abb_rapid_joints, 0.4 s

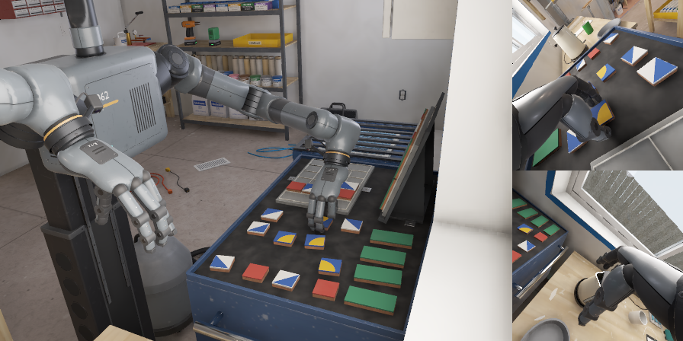R joints 55 138 -56 130 -67 42 -165, 418 -332 272, 0 0 -100, 100 0 0, 96, tips 17 -13 122, 29 106 123, 6 107 125, -18 107 121. L joints 32 52 -35 100 90 -73 -55, 533 166 17, 1 0 -100, 1 100 0, 55, tips 17 -11 124, 27 -82 125, 6 -82 125, -13 -40 66. Torso joints 781. Base. Camera 844 -728 597, -43 80 -42, 89 45 -7
T_ROB_R: MoveAbsJ [55.2,138.1,-56.0,130.3,-67.0,42.0,-164.9], vmax, fine, tool0;
T_ROB_R: g_MoveTo 96.0;
T_ROB_R: Set_thumb [16.9,-12.7,121.9];
T_ROB_R: Set_index [29.1,106.0,123.5];
T_ROB_R: Set_middle [5.6,107.0,124.6];
T_ROB_R: Set_ring [-18.0,106.8,121.1];
T_ROB_L: MoveAbsJ [31.7,51.7,-34.8,100.2,90.1,-72.9,-55.3], vmax, fine, tool0;
T_ROB_L: g_MoveTo 54.7;
T_ROB_L: Set_thumb [17.0,-10.9,123.6];
T_ROB_L: Set_index [26.8,-82.3,125.2];
T_ROB_L: Set_middle [5.6,-81.9,124.8];
T_ROB_L: Set_ring [-13.1,-40.0,66.4];
Set_torso [780.9];
Set_base [0.0,0.0,0.0];

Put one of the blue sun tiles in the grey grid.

T_ROB_R: MoveAbsJ [55.2,138.2,-56.0,130.3,-66.9,42.0,-165.0], vmax, fine, tool0;
T_ROB_R: Set_thumb [16.8,-12.7,121.9];
T_ROB_L: MoveAbsJ [31.7,51.6,-34.8,100.1,90.3,-72.9,-55.5], vmax, fine, tool0;
T_ROB_L: g_MoveTo 43.2;
T_ROB_L: Set_thumb [17.0,-18.9,123.6];
T_ROB_L: Set_index [25.8,-75.3,125.2];
T_ROB_L: Set_middle [5.6,-72.9,124.8];
T_ROB_L: Set_ring [-13.2,-40.0,66.5];
